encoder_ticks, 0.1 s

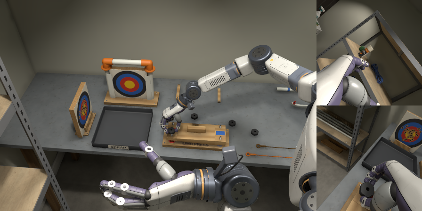R joints 76 47 -106 72 110 -26 -6, 642 -246 916, -10 25 -96, 93 37 0, 29, tips 15 24 124, 24 68 125, 7 69 125, -11 43 56, -22 42 51. L joints 63 58 -3 128 27 -93 126, 498 404 1553, 96 -26 9, -26 -97 0, 96, tips 15 12 123, 21 -106 124, 4 -106 125, -13 -107 122, -28 -104 102. Torso joints 810. Base. Camera 279 735 2091, 28 -66 -70, -93 -36 -4
2915,2581,846,2872,3300,1757,1985,29,15,24,124,24,68,125,7,69,125,-11,43,56,-22,42,51,2770,2707,2014,3501,2352,985,3478,96,15,12,123,21,-106,124,4,-106,125,-13,-107,122,-28,-104,102,810,0,0,2048

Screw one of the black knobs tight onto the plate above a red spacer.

2930,2582,822,2881,3310,1770,1988,14,16,41,120,23,59,123,6,60,122,-11,43,56,-22,42,52,2772,2707,2013,3500,2352,984,3477,96,15,12,123,21,-106,124,4,-106,125,-13,-107,122,-28,-104,102,810,0,0,2048
